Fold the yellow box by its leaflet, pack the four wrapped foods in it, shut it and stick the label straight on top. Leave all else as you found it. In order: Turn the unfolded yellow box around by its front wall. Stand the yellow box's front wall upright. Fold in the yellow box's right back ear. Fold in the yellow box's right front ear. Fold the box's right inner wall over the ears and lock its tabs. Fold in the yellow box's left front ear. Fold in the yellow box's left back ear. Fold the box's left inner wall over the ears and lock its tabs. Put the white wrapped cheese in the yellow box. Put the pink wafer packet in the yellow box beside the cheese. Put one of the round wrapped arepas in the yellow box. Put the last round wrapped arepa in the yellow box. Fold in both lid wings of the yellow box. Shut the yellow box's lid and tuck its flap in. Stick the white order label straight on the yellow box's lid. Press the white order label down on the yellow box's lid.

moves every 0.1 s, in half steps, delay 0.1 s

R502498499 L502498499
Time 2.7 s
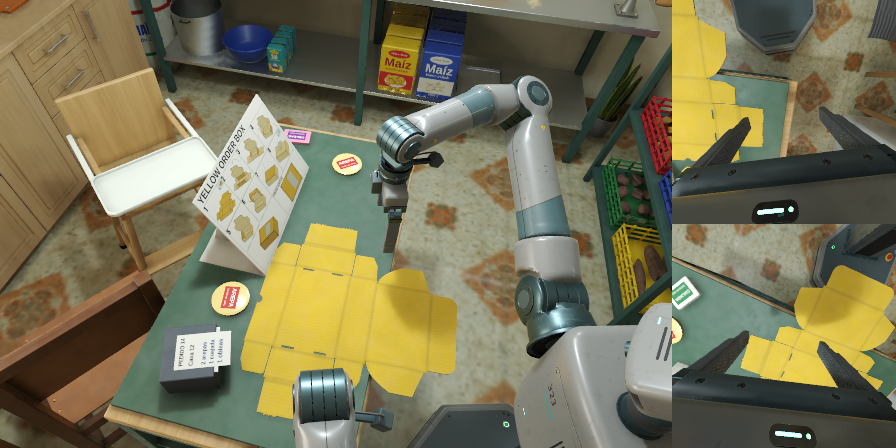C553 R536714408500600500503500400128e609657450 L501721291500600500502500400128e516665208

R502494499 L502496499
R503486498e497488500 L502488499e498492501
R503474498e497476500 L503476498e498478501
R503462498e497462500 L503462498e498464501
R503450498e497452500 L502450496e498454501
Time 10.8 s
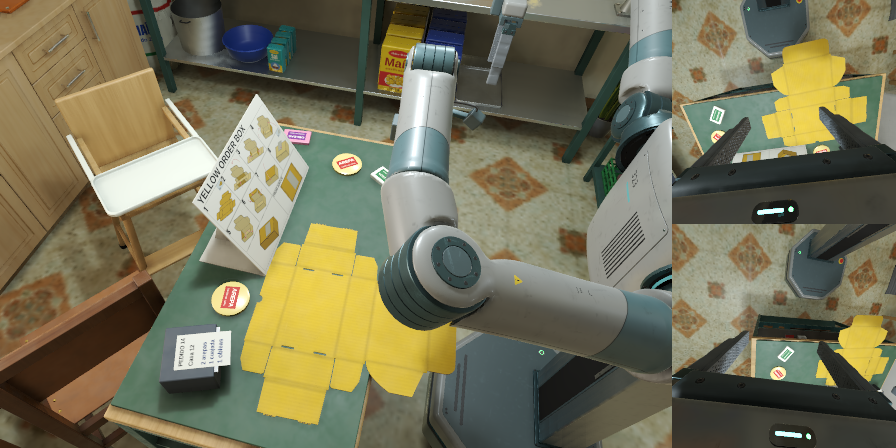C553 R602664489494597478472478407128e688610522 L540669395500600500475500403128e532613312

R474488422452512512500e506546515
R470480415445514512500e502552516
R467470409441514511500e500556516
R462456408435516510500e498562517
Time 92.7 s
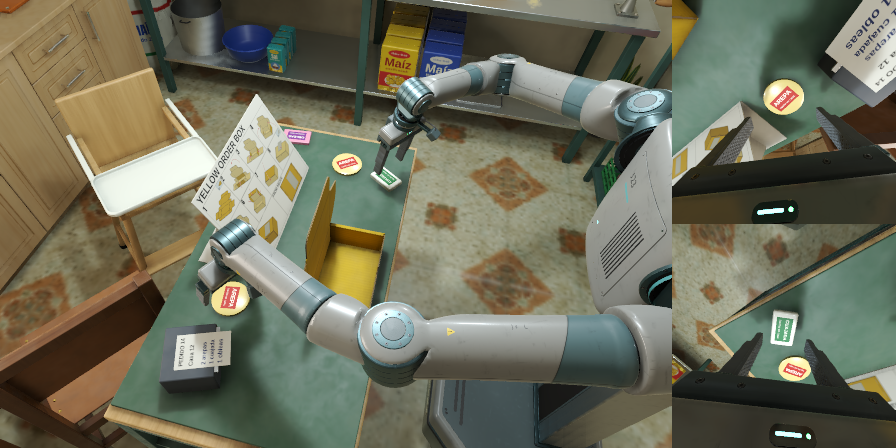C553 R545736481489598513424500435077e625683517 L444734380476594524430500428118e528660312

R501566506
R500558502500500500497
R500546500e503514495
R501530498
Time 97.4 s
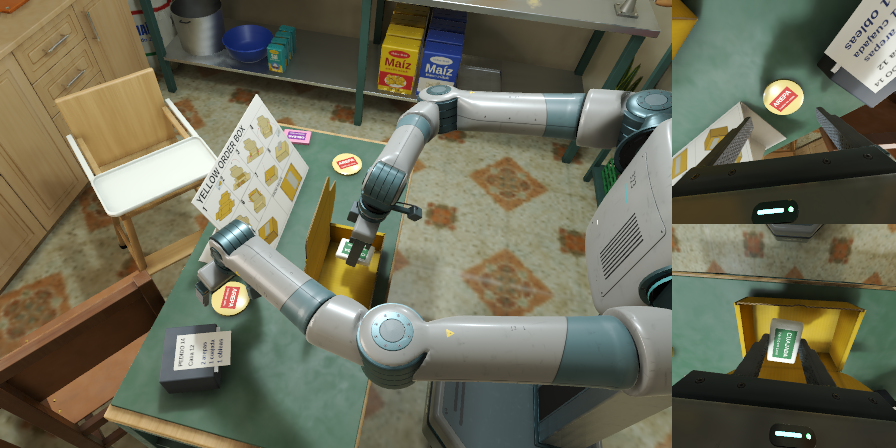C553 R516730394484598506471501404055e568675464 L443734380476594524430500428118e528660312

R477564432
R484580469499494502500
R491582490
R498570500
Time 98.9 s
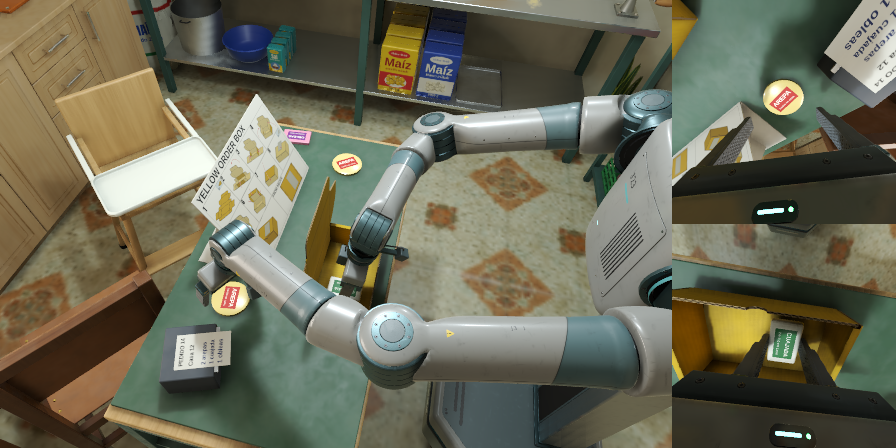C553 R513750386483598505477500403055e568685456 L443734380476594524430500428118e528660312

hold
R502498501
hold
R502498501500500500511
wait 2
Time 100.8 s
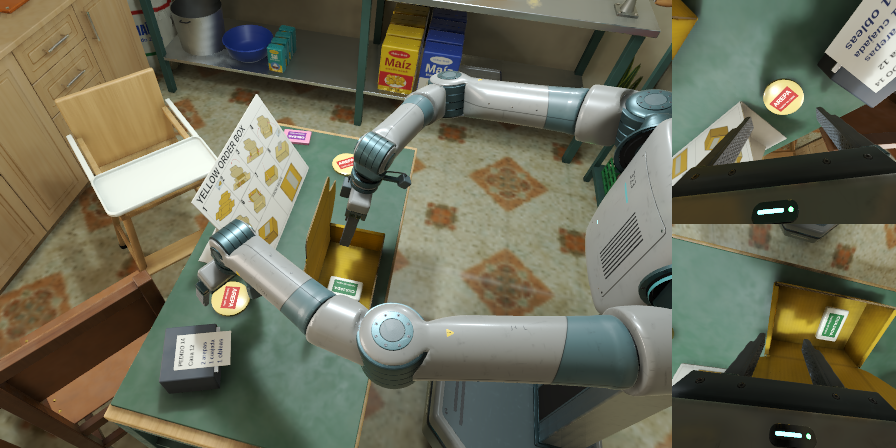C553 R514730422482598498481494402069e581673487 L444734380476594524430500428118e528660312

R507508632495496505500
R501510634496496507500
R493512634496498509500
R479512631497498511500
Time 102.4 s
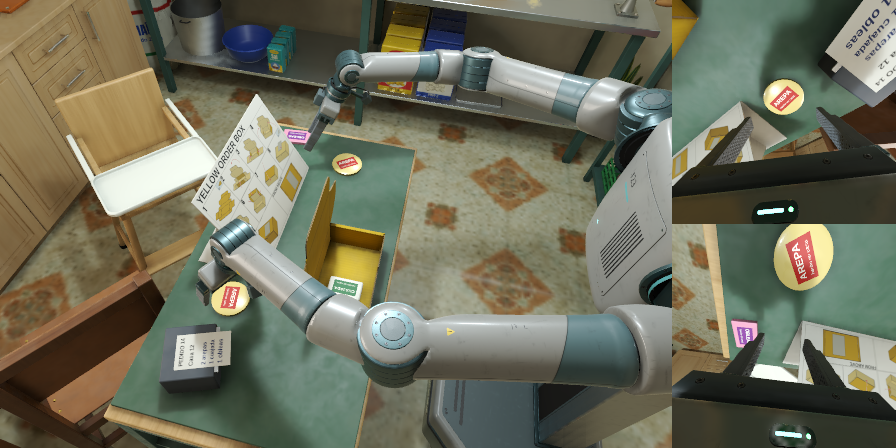C553 R485733510457590500488494401075e600671506 L444734380476594524430500428118e528660312

R445496617517504516500
R461496582
R481496540508502506500
hold
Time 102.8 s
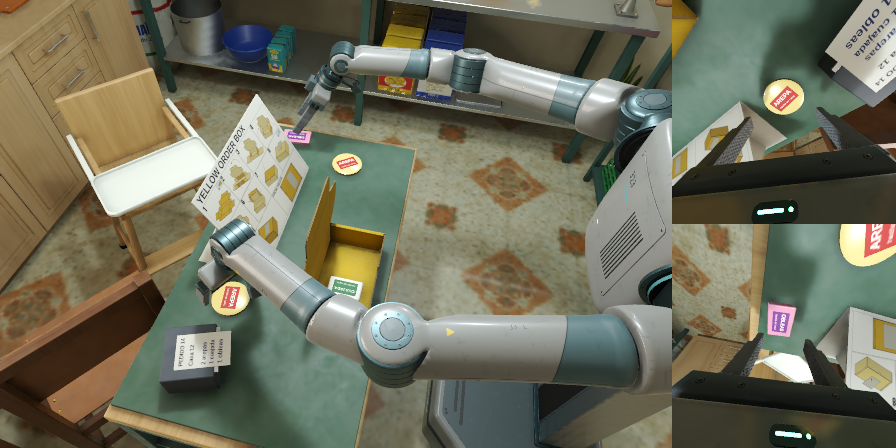C553 R477733526451587506487499401075e594670502 L443734380476594524430500428118e528660312

hold
hold
hold
hold
R500496492
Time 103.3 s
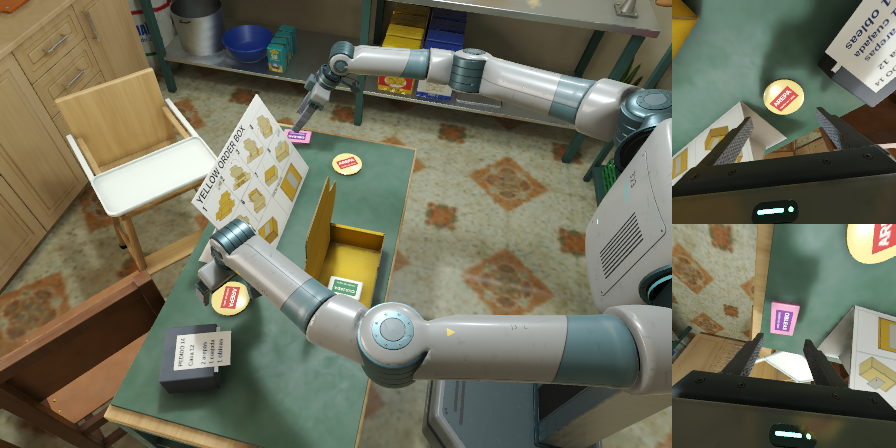C553 R477733526450587507487501401075e594670502 L444734380476594524430500428118e528660312

R499496490 L503498497
hold
hold
hold
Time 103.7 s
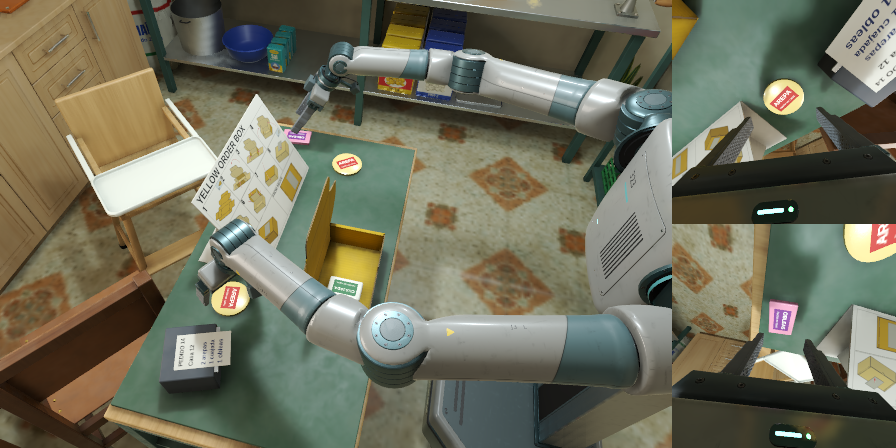C553 R477733525450587507487501401075e594670502 L444734380476594524430500428118e528660312

hold
R502522500500500500497
R500548502
R501568504500500500497
R501568504
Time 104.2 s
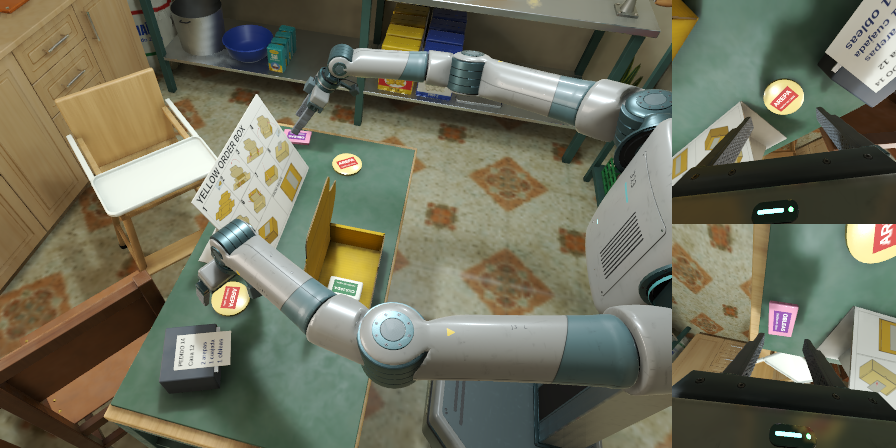C553 R476738526451587507487500401069e593673500 L444734380476594524430500428118e528660312

R502556501500500502497
R502544500
R503526497500500500497
hold
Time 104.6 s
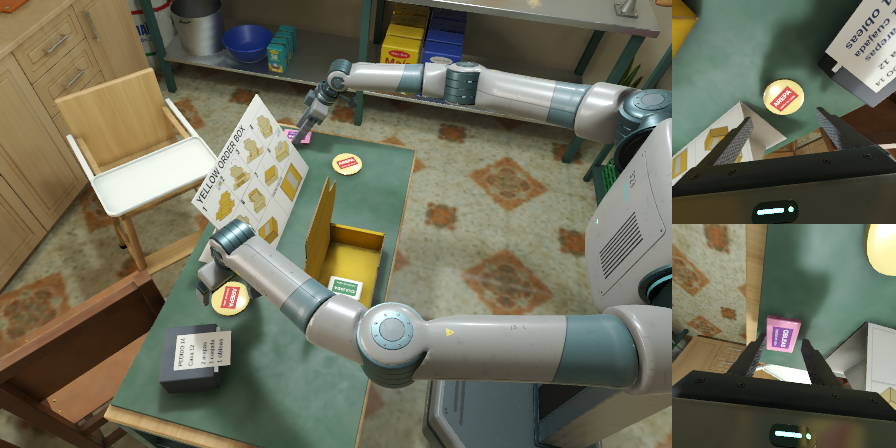C553 R476748527450586507487500401063e591677497 L444734380476594524430500428118e528660312

R503510495500500498497
hold
R502510493498500500497
hold
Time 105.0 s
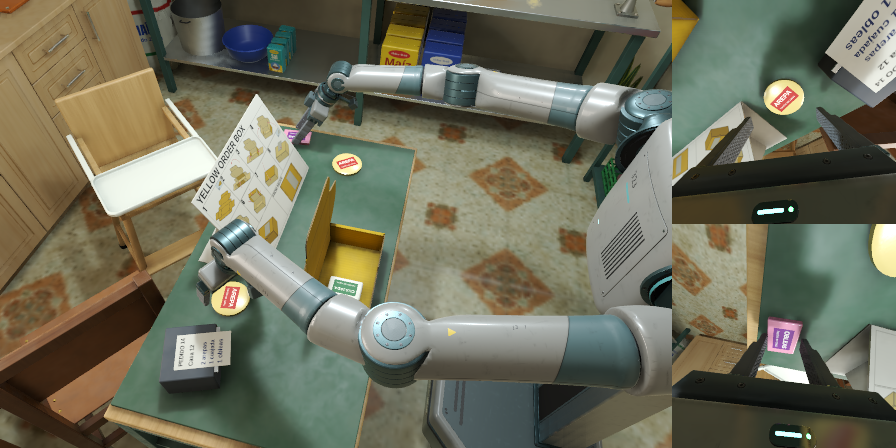C553 R476748527450586508487502401058e591677497 L444734380476594524430500428118e528660312

R504508491498500499497
hold
R504508491496498499497
hold
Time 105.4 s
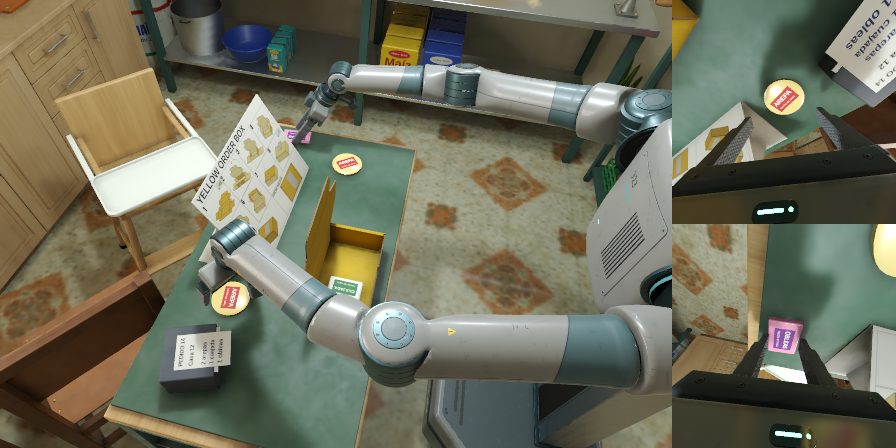C553 R476748527450586509486502401054e591677497 L444734380476594524430500428118e528660312

R504510491496498499497
hold
R504510491498500499497
hold
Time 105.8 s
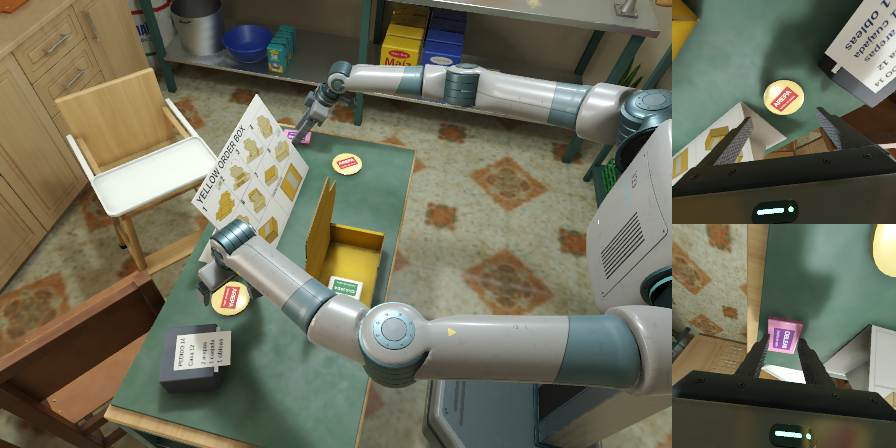C553 R476748527450586508487502401052e591677496 L444734380476594524430500428118e528660312

R504510493496500499497
hold
R505510495496500499497
hold
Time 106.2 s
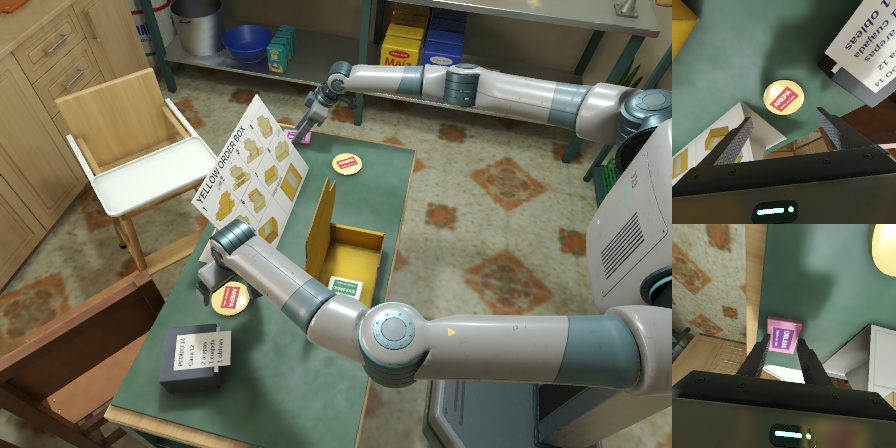C553 R476748527450586508487501401049e591677496 L444734380476594524430500428118e528660312

hold
R505510495498500499497
hold
R505510497498500499497
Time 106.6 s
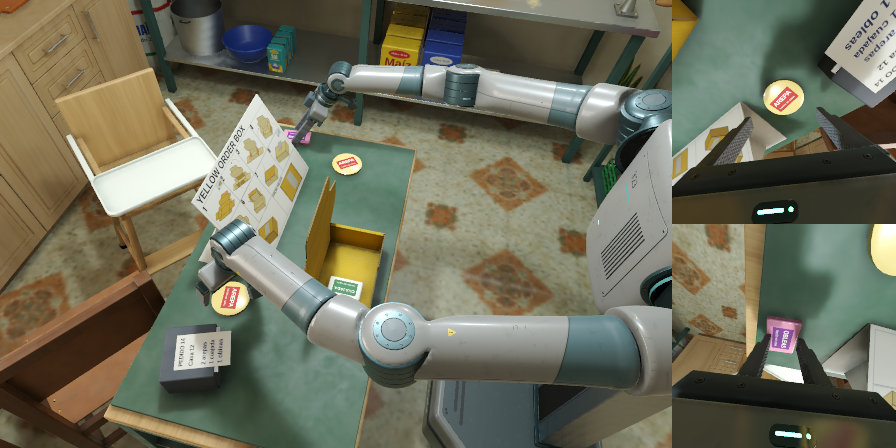C553 R476748526450586508487501401048e591677496 L444734380476594524430500428118e528660312

hold
R505510497498500499497
hold
R508510498498500499497
hold
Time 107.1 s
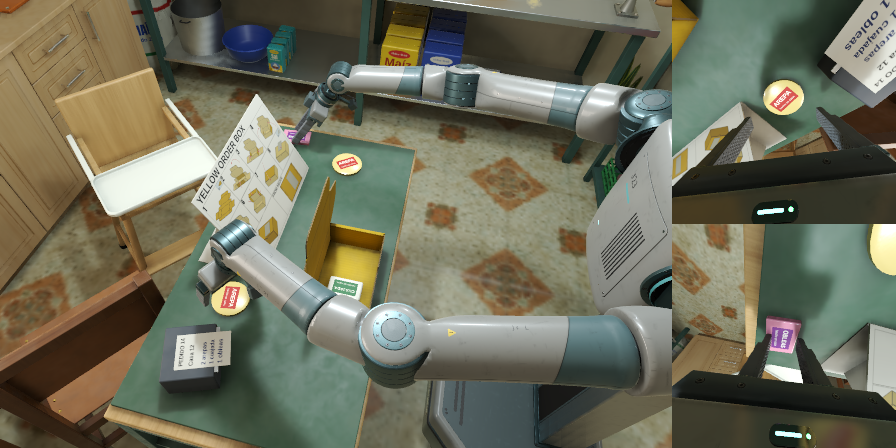C553 R476748526450586507487501401045e591677496 L444734380476594524430500428118e528660312

R508510498498500499497
hold
R506510499500500498497
hold
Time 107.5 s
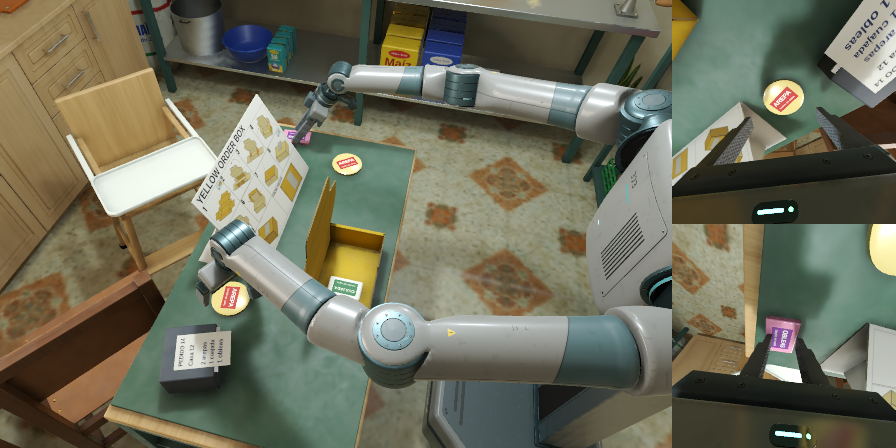C553 R476748526449586507487501401044e591677497 L444734380476594524430500428118e528660312

R506510500500500498497
hold
R508510500498500499497
hold
R509510502498502499497
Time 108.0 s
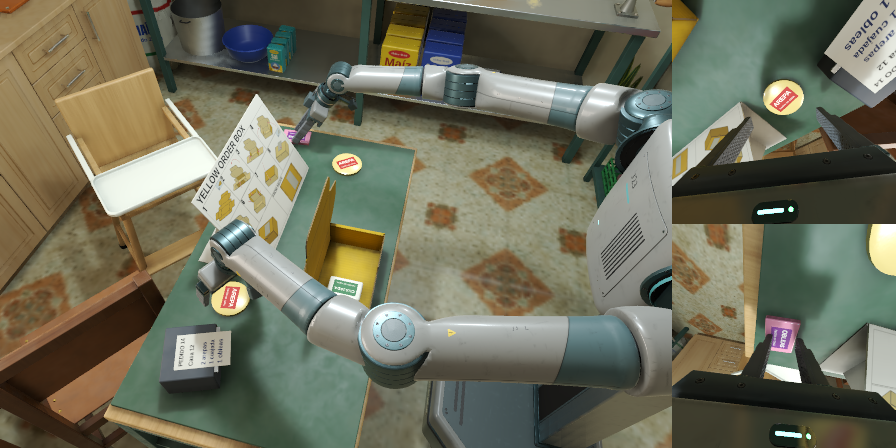C553 R476748526449586507488501401042e591677497 L444734380476594524430500428118e528660312

hold
R509510502500502498497
hold
R509510502500500498497
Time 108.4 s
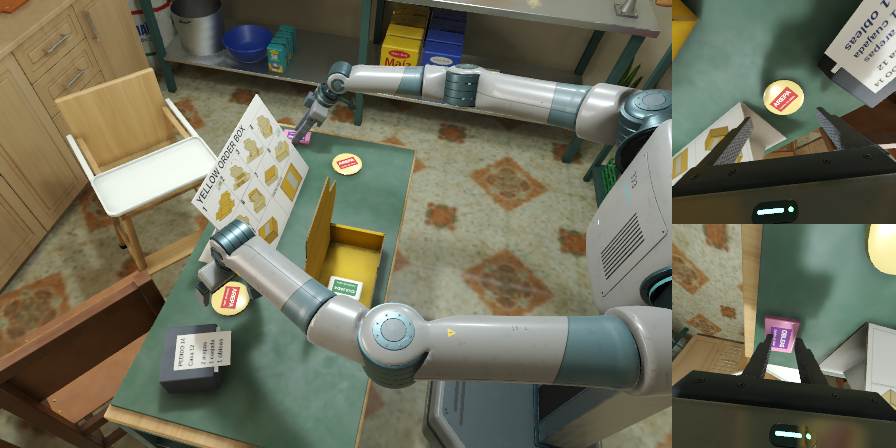C553 R475748526449586507487501401041e591677497 L444734380476594524430500428118e528660312

hold
hold
R507510502500500498497
hold
hold
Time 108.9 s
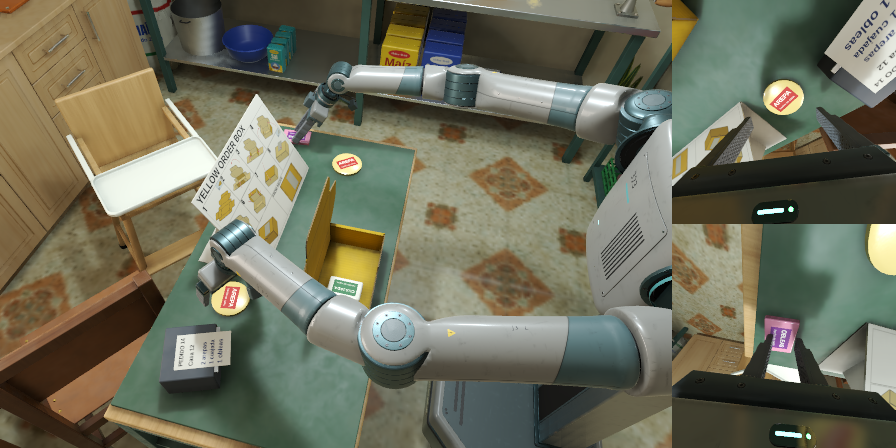C553 R476748526449586507488501401040e591677497 L444734380476594524430500428118e528660312

hold
hold
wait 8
R513480495499500496500
R520454482499500494500e514476521
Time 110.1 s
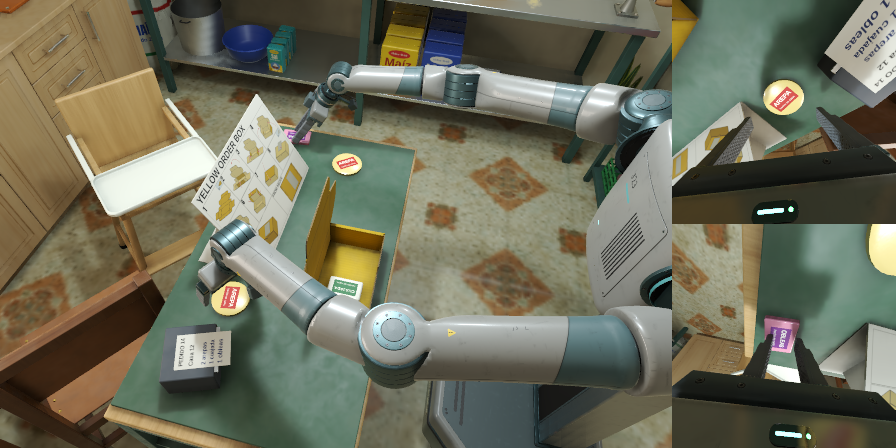C553 R476747526450586507488501401038e591677497 L444734380476594524430500428118e528660312

R541438450496498491497e536470545
R559436417495494487500
R578448392496492483497
R582458382496492483500
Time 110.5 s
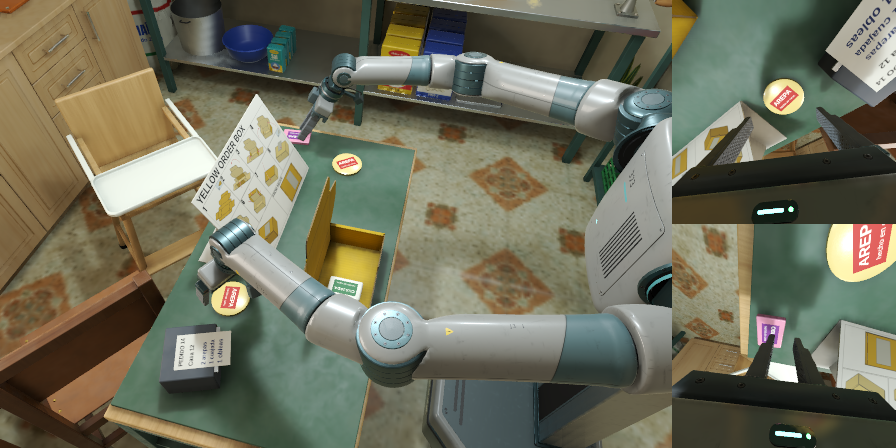C553 R484738515455589504490499401032e600673506 L444734380476594524430500428118e528660312

R579466379498492482497
R577472380498494484500
R574476378500494485497
R574478376501496487500e503490505
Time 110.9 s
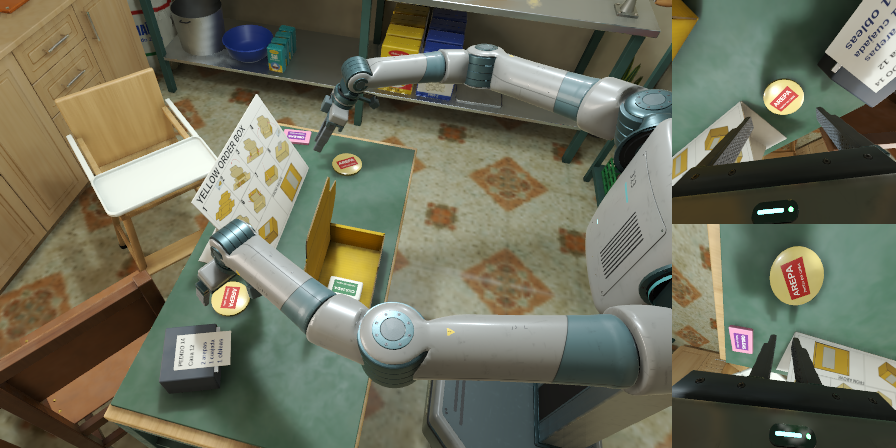C553 R497733495463593502493500400026e606671511 L443734380476594524430500428118e528660312

R572482375503498489497
R567484374504500491500
R565490372504502493497
R560492371505502497500
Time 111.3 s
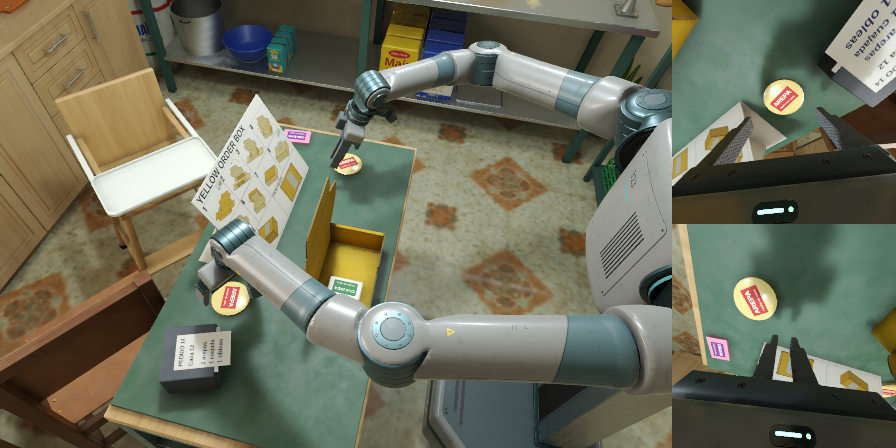C553 R508731474468595505494503400020e605670511 L444734380476594524430500428118e528660312

R556496370506502499497
R552494369505504503500
R547494368503506505497e452516458
R540492366504506507500
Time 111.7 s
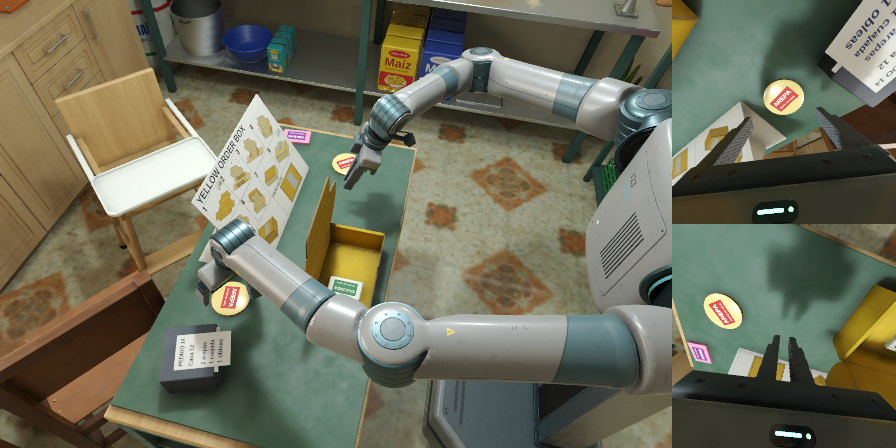C553 R517730452467594509491506401014e600673506 L444734380476594524430500428118e528660312

R532488366502508510497
R523484364501508512500
R511486363499510513497
R500490362498510515500e428526409
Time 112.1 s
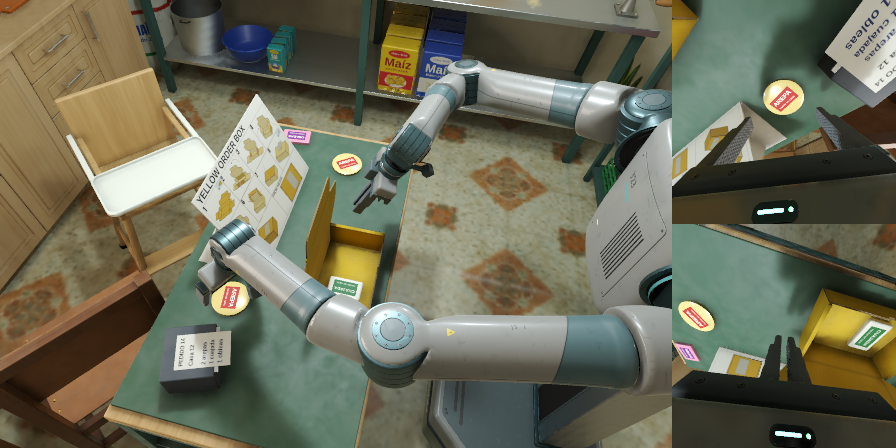C553 R521728429461591511486506401005e589677495 L444734380476594524430500428118e528660312

R490504362496512517497e431534400
R484520370494512518500e442540401
R483548401494510516500e465548420
R484568436
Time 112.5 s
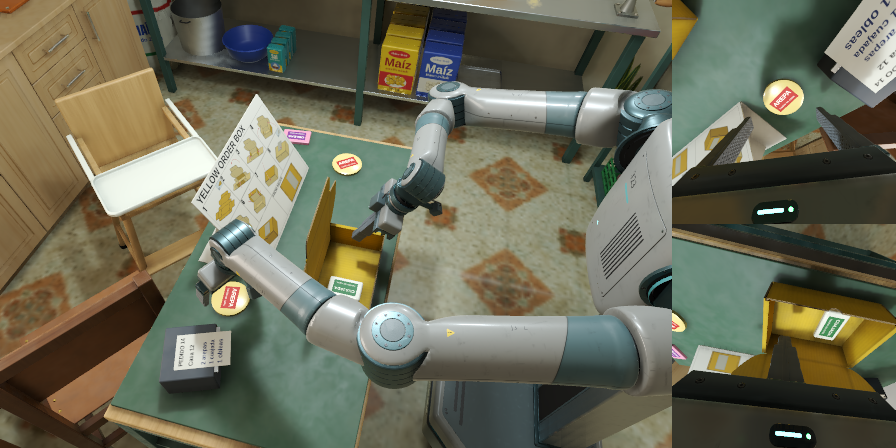C553 R519731407453588512478502402000e578683478 L443734380476594524430500428118e528660312

R491582471498504507500
R494582491
R498570499
R500554502
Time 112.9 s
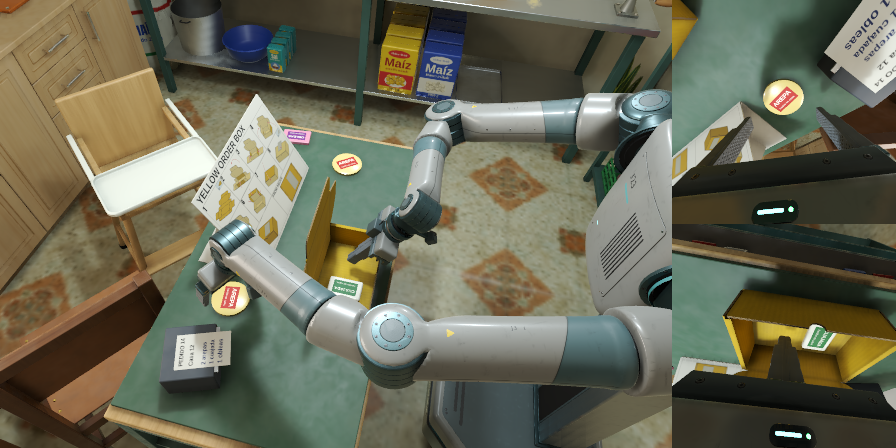C553 R517745403451586512476501403000e580692474 L443734380476594524430500428118e528660312

R502530500
hold
R502502500
hold
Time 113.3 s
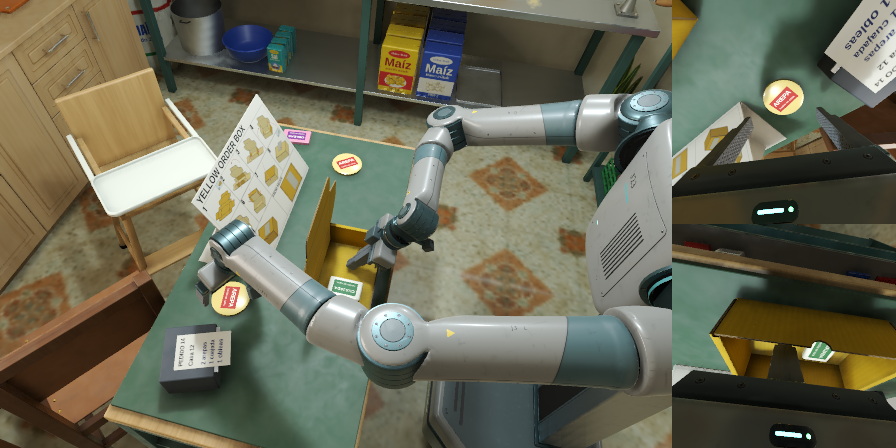C553 R517749403451586512477500403000e581694474 L443734380476594524430500428118e528660312

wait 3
R501498504
R501498506
hold
hold
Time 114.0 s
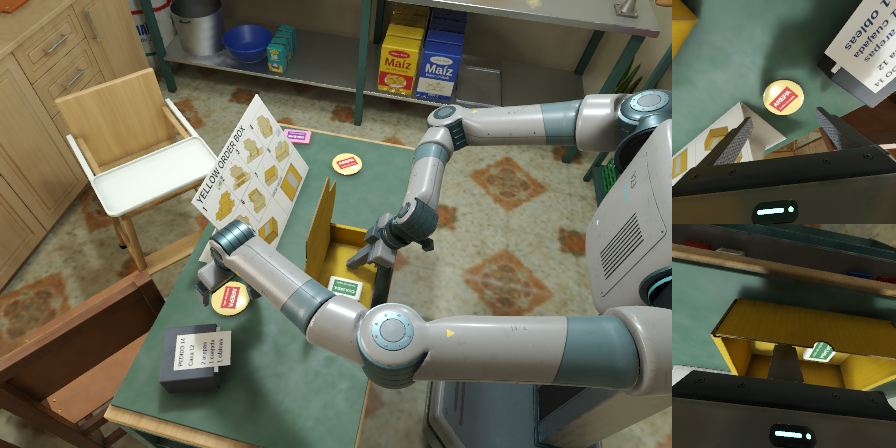C553 R517749404451586512477500403000e581694474 L443734380476594524430500428118e528660312

hold
R506454499500500500513e488474503
R507410502500500498523e479450507
R505382519501498496500e479432522
R502394547502496491506e490430535
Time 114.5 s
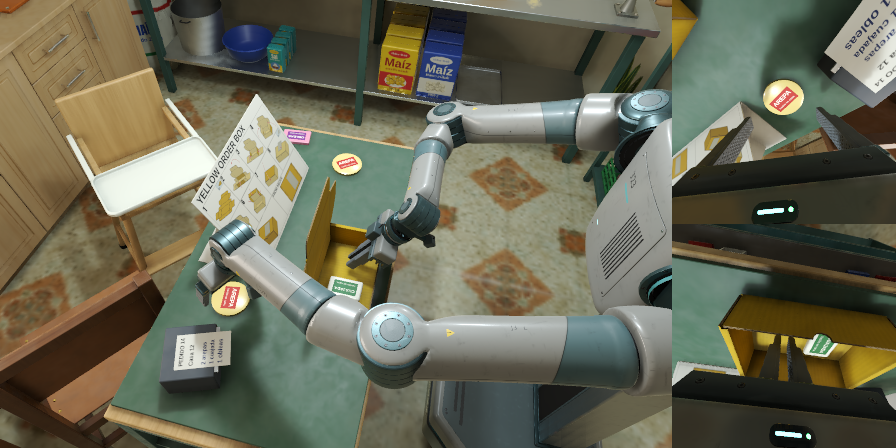C553 R517740404451586512477500403023e579687476 L443734380476594524430500428118e528660312

R496424582505494488500
R491452610506492484505
R489476627506492482500
R488490633504492483506
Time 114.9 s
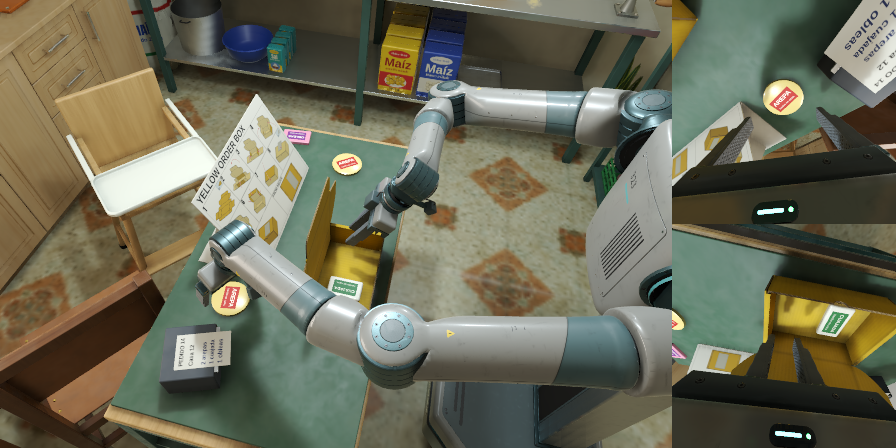C553 R516728418457590513481505402034e583678487 L443734380476594524430500428118e528660312

R488500631500494485500
R483506630499494488505e554476567
R479508629498494490500e552478559
R473510629498494492506e548480552
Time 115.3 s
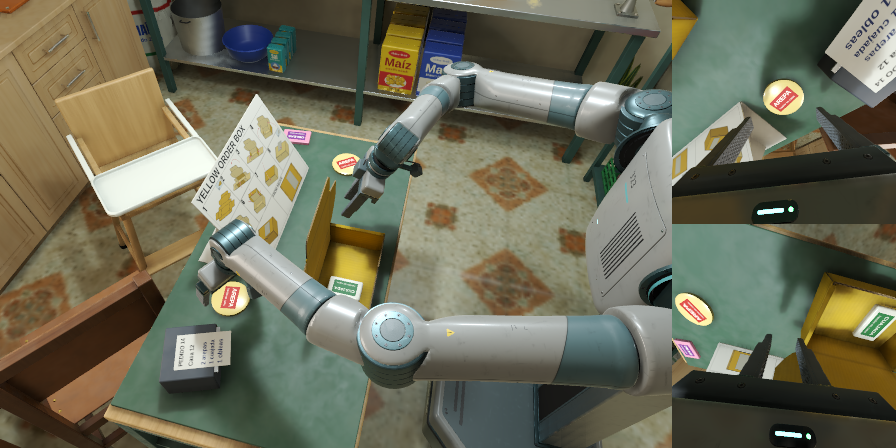C553 R513728441465593511485506401045e592673499 L444734380476594524430500428118e528660312

R466512626497494495500
R461510623495496495505
R454508621496496499500
R452506619494496501506
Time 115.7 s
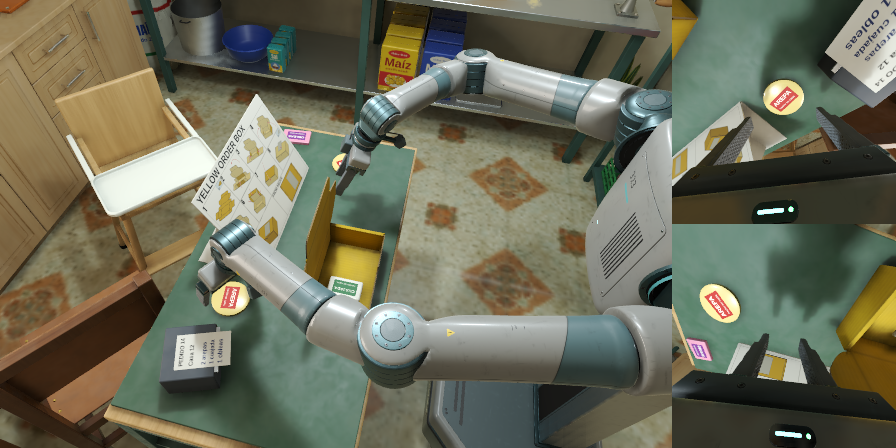C553 R507730463469595507489504401056e599671506 L444734380476594524430500428118e528660312

R448504620495498505500
R445504619495498505505
R444502619496500509500
R444502619497500511506e488496495
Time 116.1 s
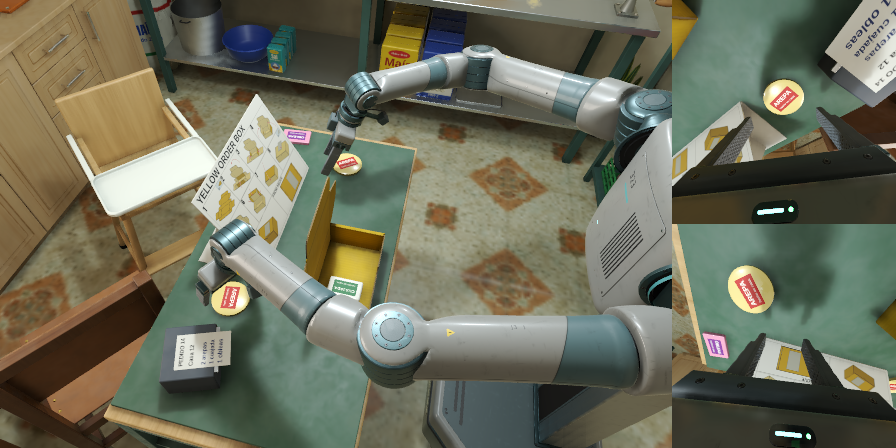C553 R498732484467594503491500400067e601671508 L444734380476594524430500428118e528660312

R444500619499502513500e487496491
R442500620501502514505e480496485
R441500618502502516500e474500478
R442500620504504517506e464500472
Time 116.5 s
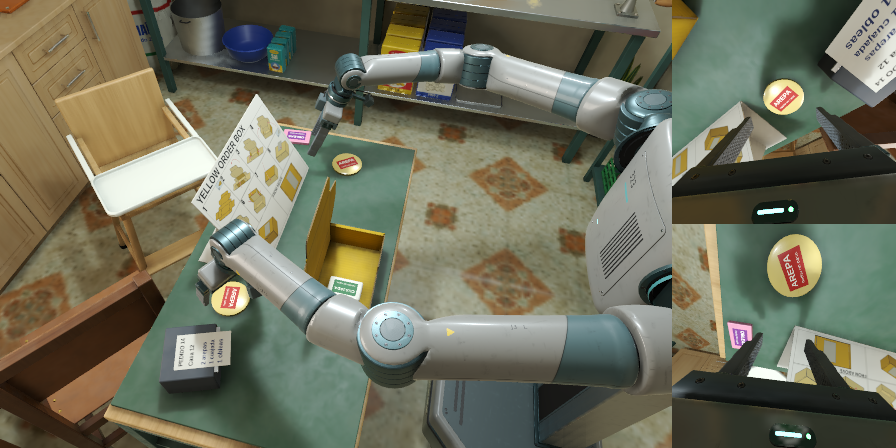C553 R488733505461592502490498400078e599670507 L444734380476594524430500428118e528660312

R441498618507506519500
R444498613507506519500
R460498578
hold
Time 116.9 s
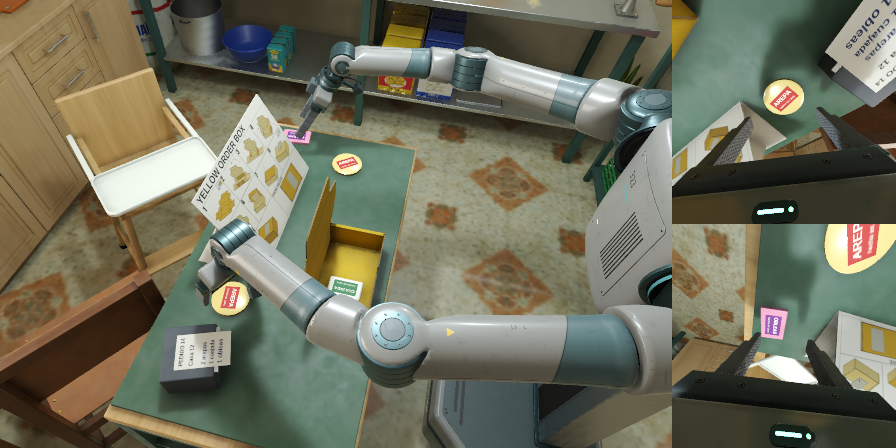C553 R478733525452588505488499401084e593669501 L444734380476594524430500428118e528660312

R496496507503502503500
hold
R503496495
R501502496502500500497
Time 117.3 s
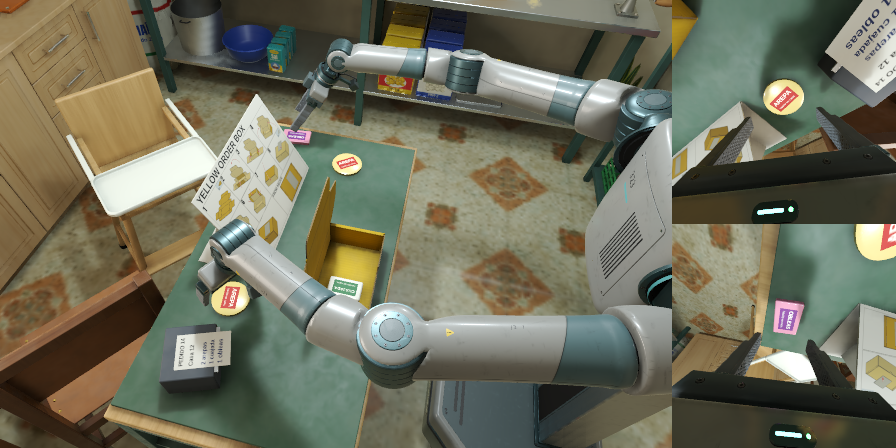C553 R476733528450587506487500401084e592670501 L444734380476594524430500428118e528660312

R498524499502500500497
R494548501
R494566501
R495566503500500502497
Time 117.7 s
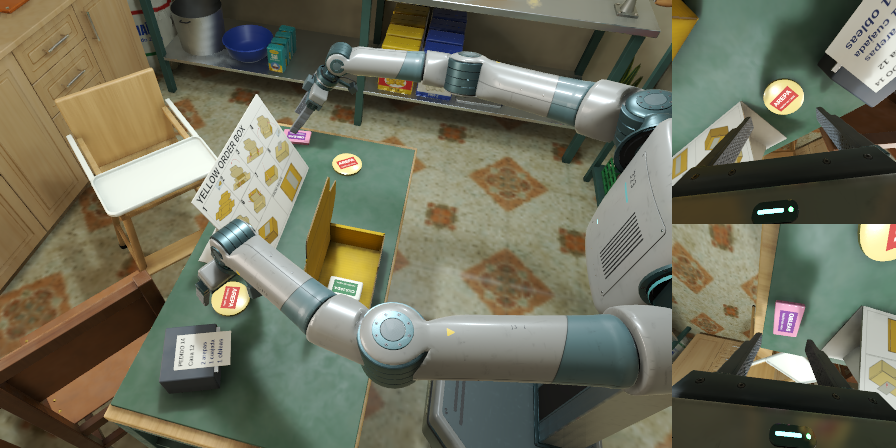C553 R475738529451587507487500401081e589672497 L444734380476594524430500428118e528660312

R498558500
R502546500500500500497
R505528497
hold
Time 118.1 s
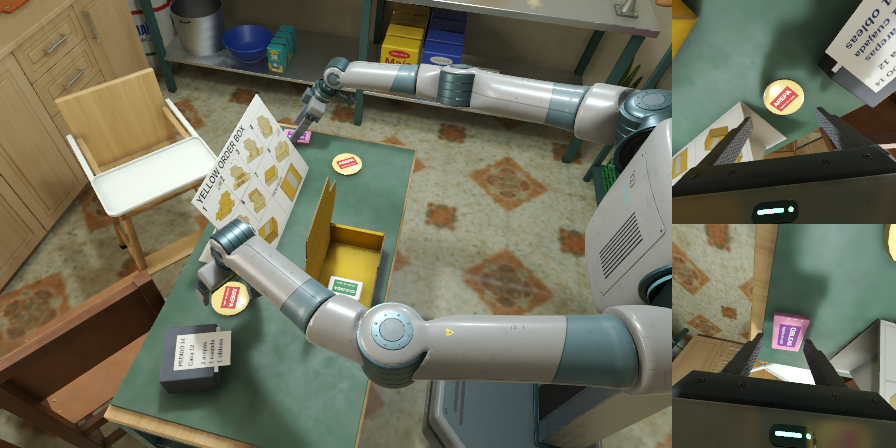C553 R474749530450587506488500401075e585675491 L444734380476594524430500428118e528660312

hold
hold
hold
R505494497500500502497
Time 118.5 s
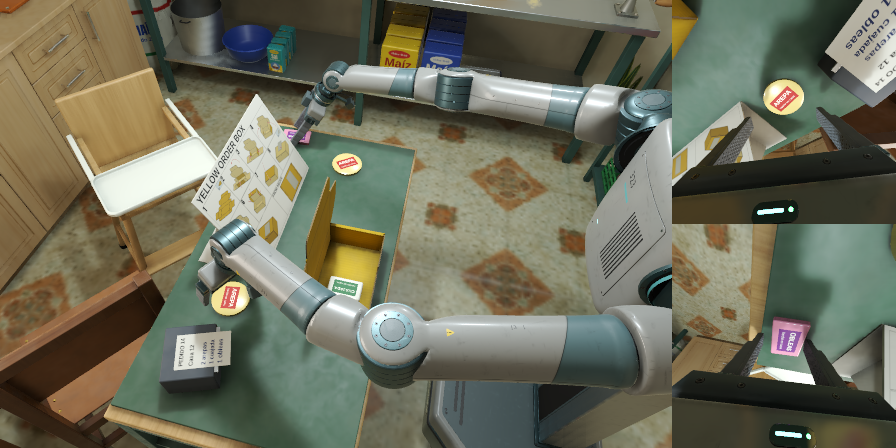C553 R474750530451587506488500401075e585676490 L444734380476594524430500428118e528660312

hold
R505496497500500500497
hold
R505496495500500500497
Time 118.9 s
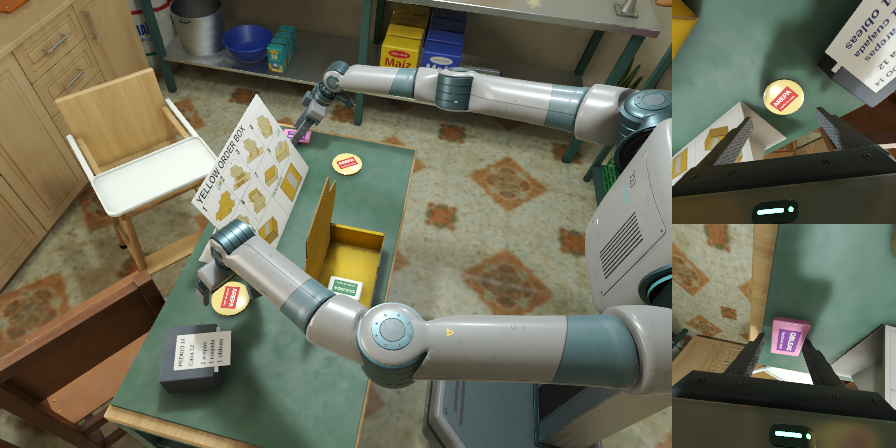C553 R474750530450587506488500401070e584676490 L444734380476594524430500428118e528660312

hold
R507494494500500502497
hold
R507494496500500500497
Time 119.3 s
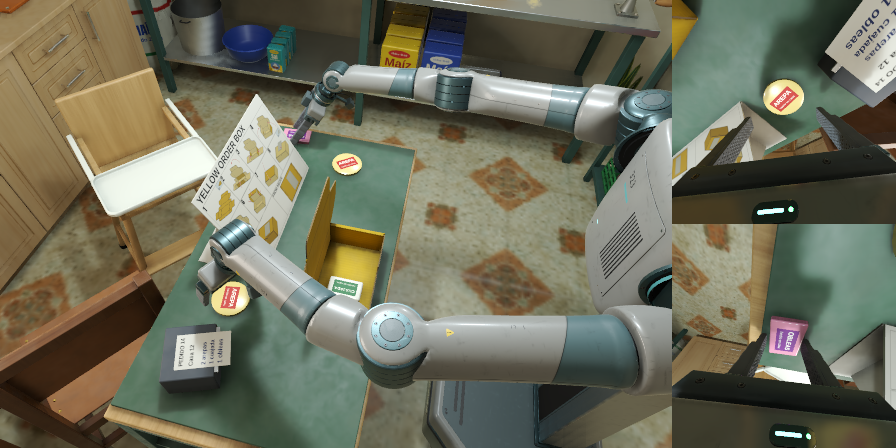C553 R474750530450586506488500401064e585676491 L444734380476594524430500428118e528660312

hold
R505496495500502500497
hold
R507496494502500500497
